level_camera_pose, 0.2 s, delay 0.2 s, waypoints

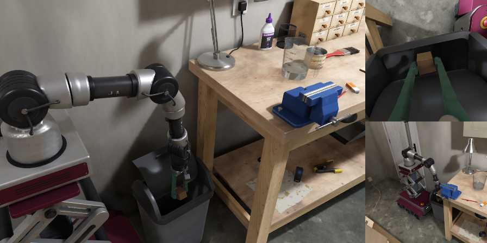R -14 1129 1004, 0 100 0, -81 0 -58, 45. Camera 1558, 0 59 80, 100 0 0
R497782501500600500419500442045

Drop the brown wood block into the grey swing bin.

R497782501500600500419501442085
